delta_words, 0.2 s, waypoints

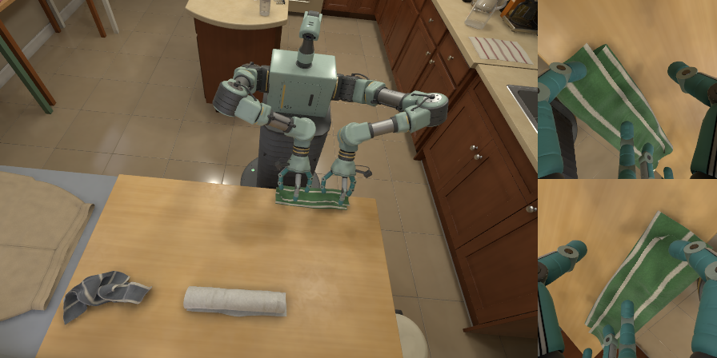R 167 925 601, -4 85 -53, 7 53 85, 97, tips 0 -56 147, 49 29 147, -49 29 147. L 335 924 590, -4 85 -53, -7 -53 -85, 96, tips 0 56 147, 49 -28 147, -49 -29 147. Base. Camera 1848, 6 82 58, 100 -7 0

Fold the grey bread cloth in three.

R up 8 close 1t500500500i500500500m500500500 L right 1 up 7t500500500i500500500m500500500 B500500500
